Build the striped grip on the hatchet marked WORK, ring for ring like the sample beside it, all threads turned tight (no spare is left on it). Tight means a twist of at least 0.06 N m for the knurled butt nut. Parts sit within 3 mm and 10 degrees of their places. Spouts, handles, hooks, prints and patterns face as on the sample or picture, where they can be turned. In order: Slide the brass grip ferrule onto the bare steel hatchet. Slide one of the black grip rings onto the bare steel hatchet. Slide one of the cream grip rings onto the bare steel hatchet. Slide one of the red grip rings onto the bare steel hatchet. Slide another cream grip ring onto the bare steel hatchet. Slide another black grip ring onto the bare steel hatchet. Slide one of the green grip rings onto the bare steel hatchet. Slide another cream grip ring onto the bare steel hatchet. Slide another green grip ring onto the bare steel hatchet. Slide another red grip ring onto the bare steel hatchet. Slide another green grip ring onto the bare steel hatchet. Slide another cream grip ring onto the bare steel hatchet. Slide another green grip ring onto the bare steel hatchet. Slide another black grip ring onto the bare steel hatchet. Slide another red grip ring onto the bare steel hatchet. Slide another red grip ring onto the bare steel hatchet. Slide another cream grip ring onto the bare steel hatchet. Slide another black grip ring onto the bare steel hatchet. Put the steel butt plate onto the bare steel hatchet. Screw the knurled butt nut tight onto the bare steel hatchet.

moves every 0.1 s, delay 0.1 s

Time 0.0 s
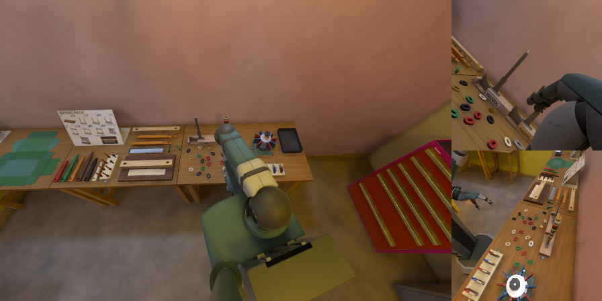C557 R502728339480588543473453584096t515488623i521606624m504606625e501632352

hold
Rm500498500
Ri498500500m500481499
Ri496500500m500456485
Ri495500500m501445462
Rm502460457
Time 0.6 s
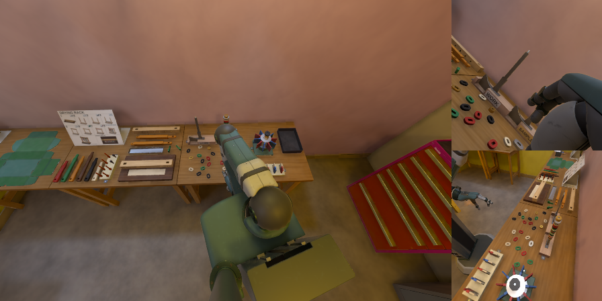C557 R502728339480588543473453584085t515488623i518605624m504571617e501632352

Ri498500500m502483470
hold
Rm500499493
Rm500500495
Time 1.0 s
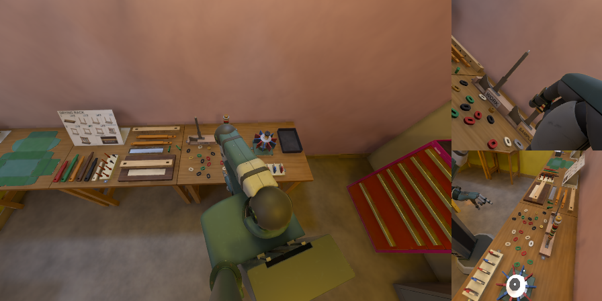C557 R502728339480588543473453584072t515488623i516605624m506544579e501632352

B502500496
B506500485
B511500470
B516499456
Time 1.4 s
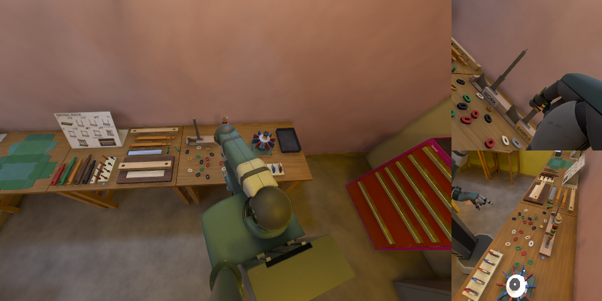C557 R502728339480588543473453584072t515488623i516605624m506544575e501632352

B521499444
R501500501 B525499435
B528498429
B528498425
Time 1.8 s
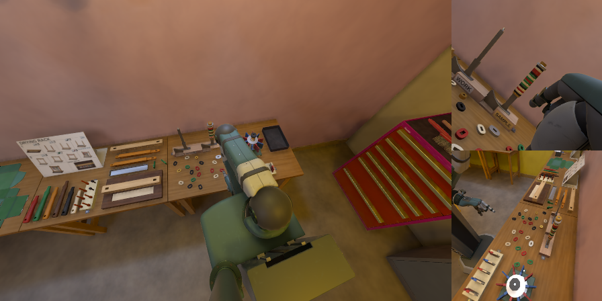C557 R502728339481588543473453584072t515488623i516605624m506544575e500632350

B528498426
B527498430
B525498436
B521499445
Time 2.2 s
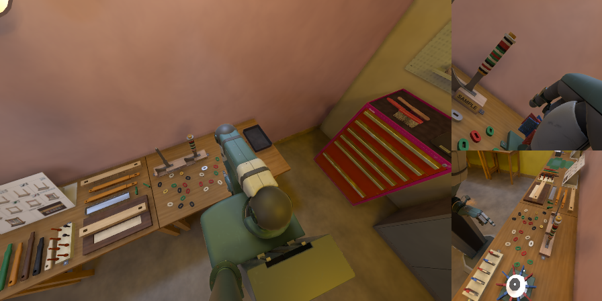C557 R502728339480588543473453584072t515488623i516605624m506544575e500632350

B517499458
B511499471
B505500485
R500500499
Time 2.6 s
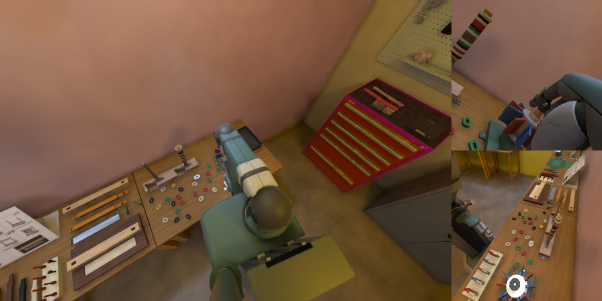C558 R502728339480588543473453584072t515488623i516605624m506544575e501632351

hold
hold
hold
R497500503486501498500t500502501i500498501
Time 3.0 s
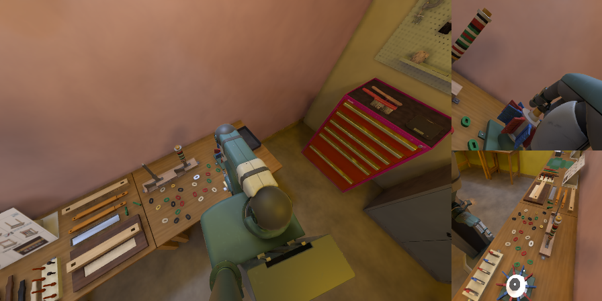C557 R502728339480588543473453584072t515488623i516605624m506544575e502632352

R493499504473502495500t500512501i500489501
R490497504467502494500i500488501
R487496503468503494500t500512501i500488498
R477493505479505502500t500507499i499488489
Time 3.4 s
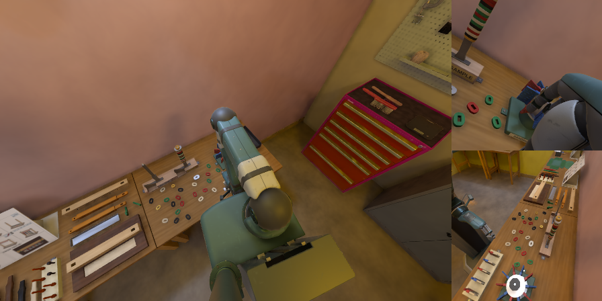C557 R499729339487599509474488596055t515499626i516594625m506544575e499611353

R465490507490506510500t500504498i500486483
R453487505495507516500t500506493i501490486
R445484502496507519500t501511485i501497493
R442482495496506521500t500510484i500499498
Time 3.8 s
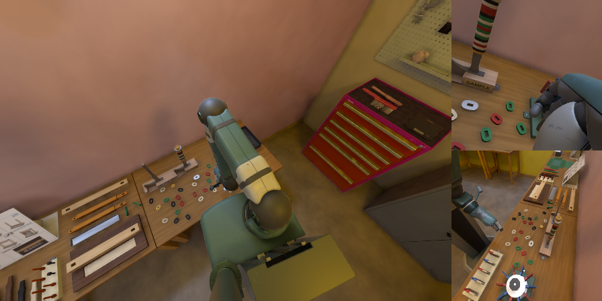C557 R485725341475597496482499598040t515506623i516578609m506544575e490594346

R444481490497504521500t500508492i500498499
R450482487497502519500t499507501i501490497m500500498
R457483487498500517500t500500499i500499500m500500499
R468487489499500513500t500504497i501496499m500500498
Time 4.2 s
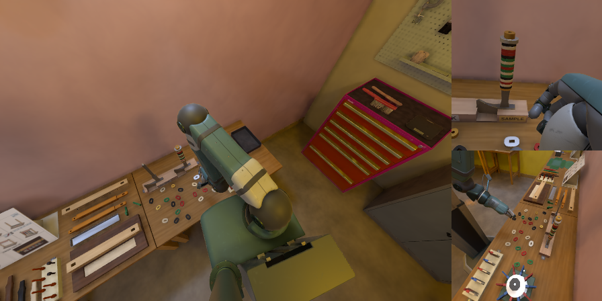C557 R459716337445583493488500599024t516519611i517572606m506544573e476591335

R478491492499499509500t500498495i499505501m500500501
R488495495
R496498498500500502500t500498499
hold
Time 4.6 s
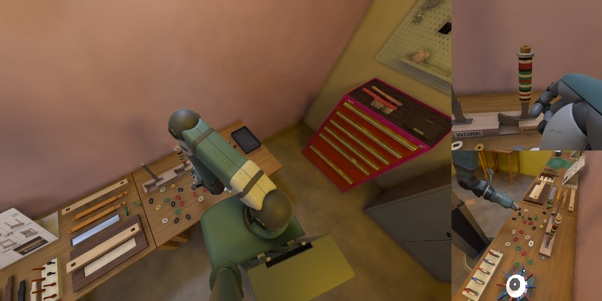C557 R451712335437577492487500599027t516518606i516576607m506544574e470590329

hold
R500501500
R500504500e500503500
R500509500e500508500
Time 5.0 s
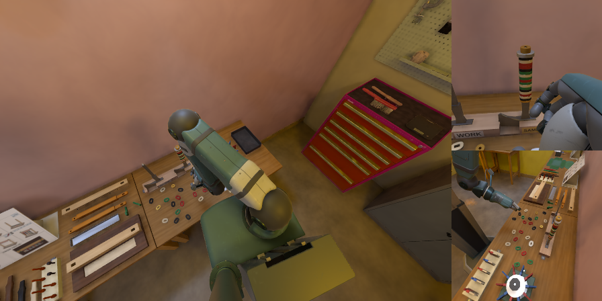C557 R451712335436576492487500599027t516518606i516576607m506544574e470590329

R500515500e500515500
R500521500e500521500
R500526500e499526501
R500525500e499525501
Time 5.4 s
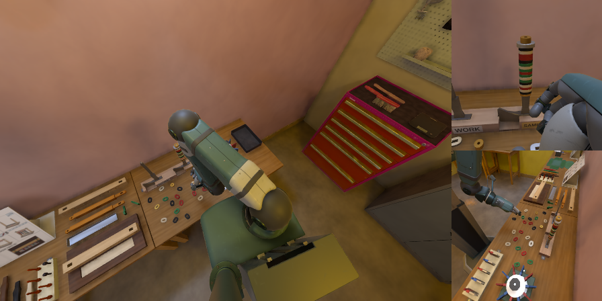C557 R451713335436576492487500599027t516518606i516576607m506544574e470590329

R501522500e500522500
R501522500e500522500
R500523500e500522500
R500523500e500523500
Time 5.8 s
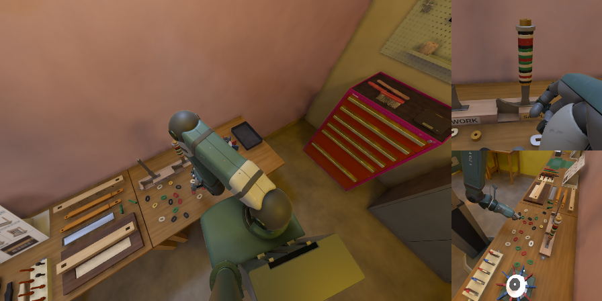C557 R451714335436577492487500599027t516518607i516576607m506544574e470592330

R500522500e500521500
R500522500e500522500
R500522500e500522500
R500522500e500522500
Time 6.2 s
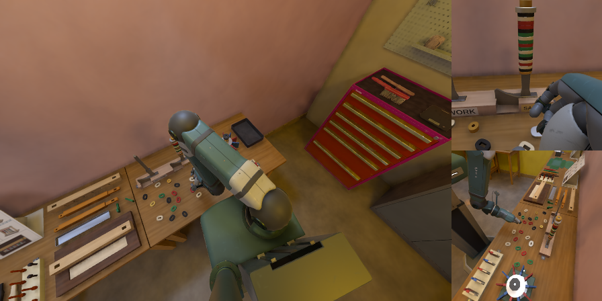C557 R451714335436576492487500599027t516518607i516576607m506544574e470592330

R500521500e500521500
R500520500e500520500
R501517500e501517499
R501512500e502511499
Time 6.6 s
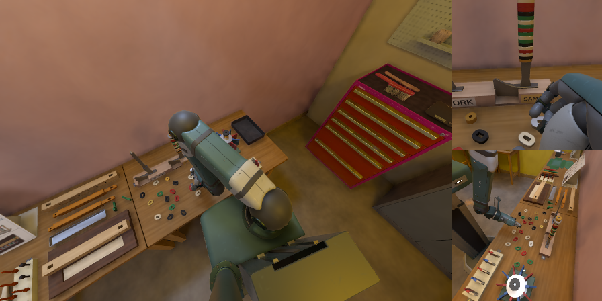C557 R451714335436576492487500599027t516518607i516576607m506544574e470591330

hold
hold
hold
hold
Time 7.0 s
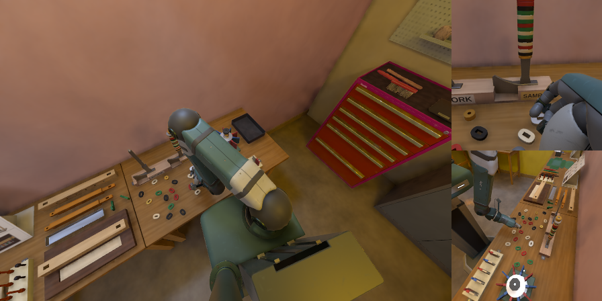C557 R451712335436577492488500599027t516518607i516576607m506544574e470590329

hold
R488505495500496498500t500501500
R474509490500491495500t500503500i500498500m500500499
R461515486501486493500t500501500i500500501m500500501
R452519482502483492500i500499500m500500501
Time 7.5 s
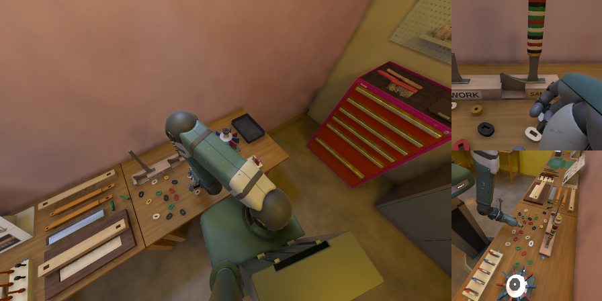C557 R446714333439578488481500598026t516519606i516576607m506544574e468590326

R448522480503481491500
R446522479504481491500
R446522479505481491500m500500499
R446522479505481492500
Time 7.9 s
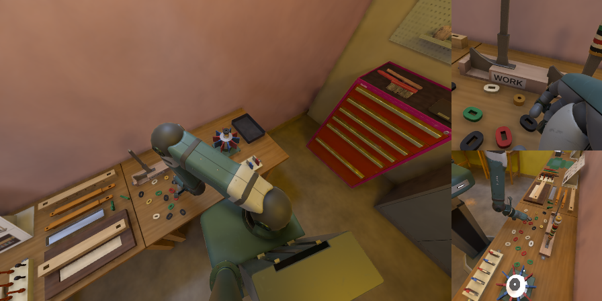C557 R425723325454586478456500590026t516519606i516575607m506544575e459592315

R446522478505482492500
R446522478506482492500
R448521480507482493500
R452520482507484494500
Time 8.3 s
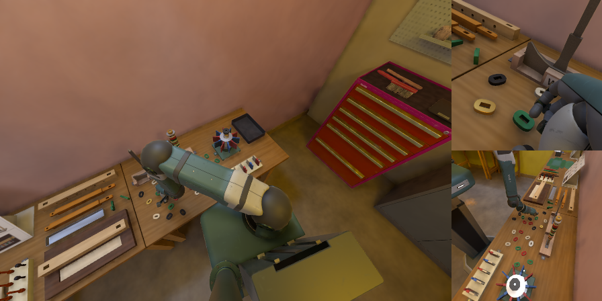C557 R403733316472593474434501575026t516519606i516575607m506544574e453599305

R462515485505488496500
R474511489504491498500
R487506494502495499500
hold
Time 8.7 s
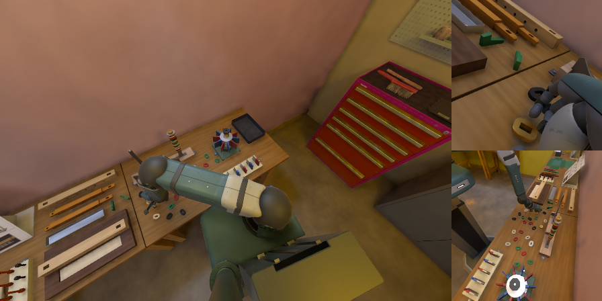C557 R387740310483596477420500560026t516519607i516575607m506544574e449608298

R500499500
hold
R500500500
hold
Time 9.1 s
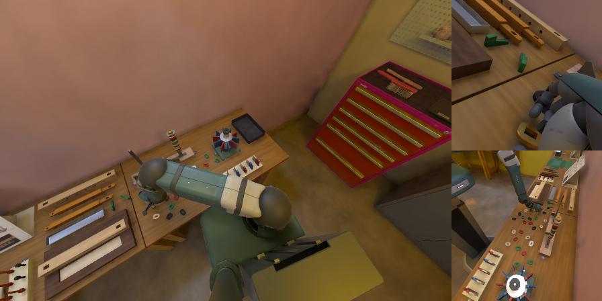C557 R385740309484596478420501559026t516519606i516575607m506544574e449608298

R499502504500501501500t500501500i500499500
R497504510498504502500t500502500i500498500m500500498
R497507512498505502500t501501500i500499500m500500501
R498508509498503501500t501502500i500498500m500500499
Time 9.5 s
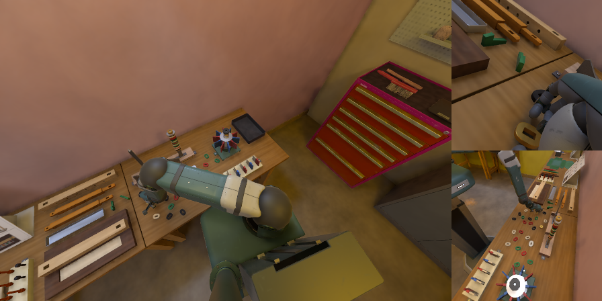C557 R385742311482596477421500561024t516520606i516574607m506544573e449610299

R499509504t501503500i501495500m500500501
R499508501500501500500
R501506500t500502500i500495500
R501503500t500503500i500495500
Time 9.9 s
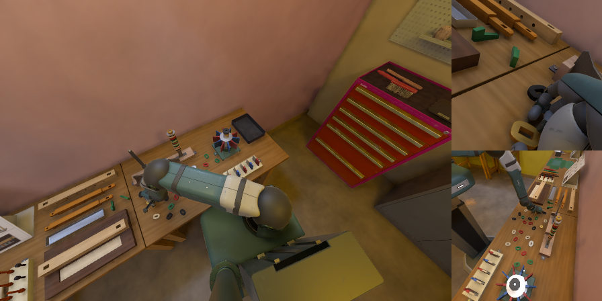C557 R384745313481595476423500564020t517522607i517571607m506544574e450614300

Rt500503500i500495500
Rt500504500i501496500
Rt500504501i501496501
Ri501496501
